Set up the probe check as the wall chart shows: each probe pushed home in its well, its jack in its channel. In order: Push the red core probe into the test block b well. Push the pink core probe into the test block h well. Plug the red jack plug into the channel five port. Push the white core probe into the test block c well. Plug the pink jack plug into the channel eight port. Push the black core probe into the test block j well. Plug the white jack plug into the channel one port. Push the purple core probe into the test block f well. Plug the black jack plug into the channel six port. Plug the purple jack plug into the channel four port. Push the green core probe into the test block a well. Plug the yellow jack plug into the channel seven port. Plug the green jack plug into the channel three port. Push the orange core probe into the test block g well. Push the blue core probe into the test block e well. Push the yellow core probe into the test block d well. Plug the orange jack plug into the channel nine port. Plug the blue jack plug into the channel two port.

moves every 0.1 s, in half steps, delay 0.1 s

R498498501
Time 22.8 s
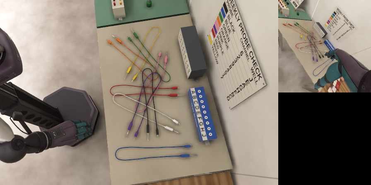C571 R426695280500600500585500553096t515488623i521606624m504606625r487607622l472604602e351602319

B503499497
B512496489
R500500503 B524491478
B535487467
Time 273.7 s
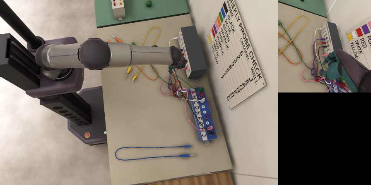C571 R528750370485596476549528583009t515529624i515564626m506543574r490540566l478539560e457643331

R414506529520434542500
R415512531518432539500
R418518531514432537500
R419526530513430536500
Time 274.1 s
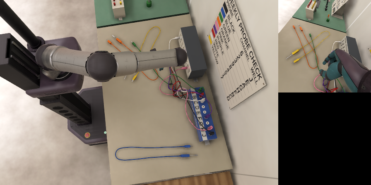C571 R513750375470593478508525596009t515529624i515564626m506543574r490540566l478539560e461652327

R421534529510432533500
R422544527509432528500
R427552526510432525500
R430560527510434523500
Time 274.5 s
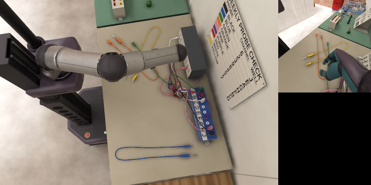C571 R500755380463588470465517592009t515529624i515564626m506543574r490540566l478539560e467661331

R431564526508434524500
R434564523507438522500
R440566521503446520500
R452564517501458514500
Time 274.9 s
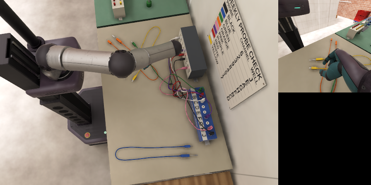C571 R488766384464585461432505573009t515529624i515564626m506543574r490540566l478539560e474671339

R466560511500472510500
R481550505501484504500e512544521
R491536502e509536511
R496522501
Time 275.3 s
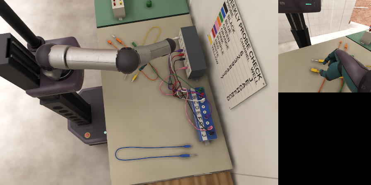C571 R482777386467582454418499557009t515529624i515564626m506543574r490540566l478539560e477681346

R497510500
R497504500500500500500
R499500498
hold
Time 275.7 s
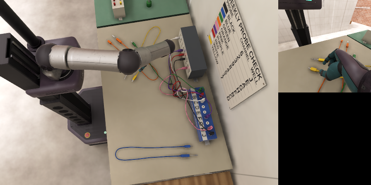C571 R482779386467583454418499557009t515529624i515564626m506543574r490540566l478539560e478683347

hold
R493504488t500498500i500502500
R487510477500498500500
R479522463502496499500
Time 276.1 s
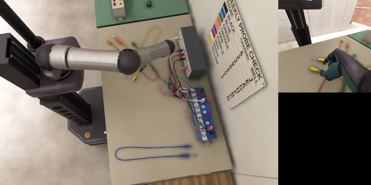C571 R482779385467582454418499557010t515529624i515565626m506543574r490540566l478539560e478683346

R474530454500494497500
R477536460
R482536471
R489532483
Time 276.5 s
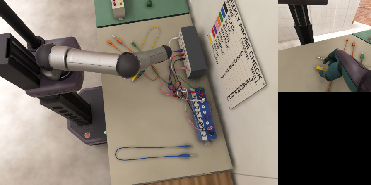C571 R478785378469583453416500555012t515528624i515566626m506543574r490540566l478539560e477684342

R494524492
R498514497
R497506500
hold
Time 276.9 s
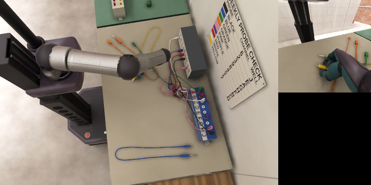C571 R477789377469583453416500555012t515528624i515566626m506543574r490540566l478539560e477686342

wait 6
Rt500505500i500495500
R500498500
Rt500505500i500494500
Rt500504500i501494500
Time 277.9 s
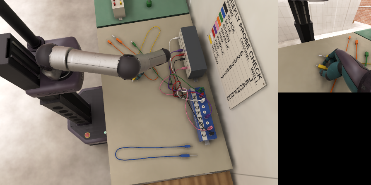C571 R477789377469583453416500555007t515531624i515562626m506543574r490540566l478539560e477686342

R497498500t500504500i501494500
Rt500502500
Rt500506498i501493497m500500499r500500499l501500499
Rt501514495i502486494m500500497r500500497l501500497
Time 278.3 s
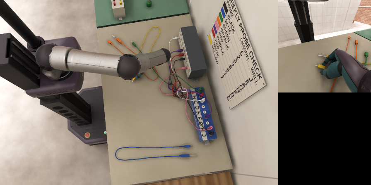C571 R477789377469583453416500554003t515533625i516558626m506543574r490540566l478539560e477686342

Rt502520493i503482492
Rt502519493m500500497r500500497l501500497
Ri503482493m500500497r500500497l501501497
Rm500500497
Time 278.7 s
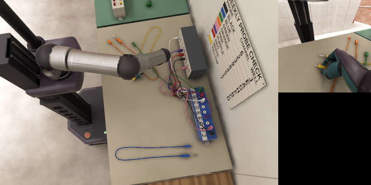C571 R477789377469583453416500555001t515534624i516557625m506544571r490540563l479539557e477686342

Rm500500497r500500497l500500498
Rm500500497r500501497l500500498
hold
Rm500500497r500501498l500501498
